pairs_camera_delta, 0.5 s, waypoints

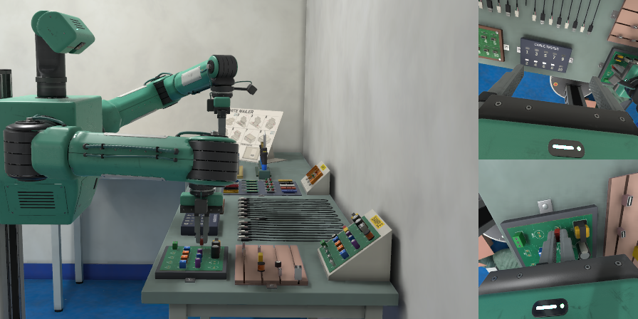R -100 210 1662, -1 99 14, 100 1 0, 8. L -52 -68 1877, -1 99 15, 2 15 -99, 110. Camera 503, 1 -99 -15

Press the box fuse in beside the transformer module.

R: position x=+0 y=+7 z=-2 rotation rx=+0.0 ry=+0.0 rz=-0.1 grip=-8 | L: position x=+0 y=+0 z=+0
